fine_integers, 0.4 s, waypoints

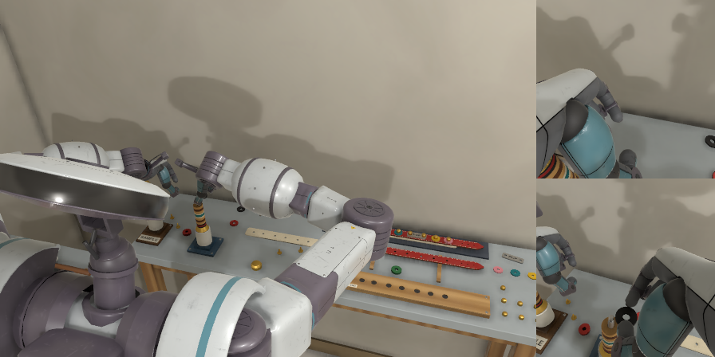R 746 182 1041, 0 43 -90, 100 -1 0, 13, tips 24 34 134, 26 80 136, 9 55 82. L 845 336 982, 21 -37 -90, -86 -50 1, 28, tips 24 -24 133, 25 -92 135, 9 -54 92. Camera -344 -437 1934, 78 28 -57, 29 -95 -7
74573,18218,104051,-19806,-19642,-4499,1251,2419,3413,13363,2623,7952,13550,870,5456,8203,84507,33582,98224,24843,-14254,5532,2848,2420,-2416,13314,2476,-9195,13544,895,-5413,9234

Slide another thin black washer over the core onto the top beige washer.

74739,19721,103759,-19808,-19640,-4507,0,2412,3622,13253,2691,7556,13372,871,5443,8320,84516,33623,98202,24818,-14342,5546,2931,2429,-2392,13388,2477,-9209,13547,896,-5392,9207
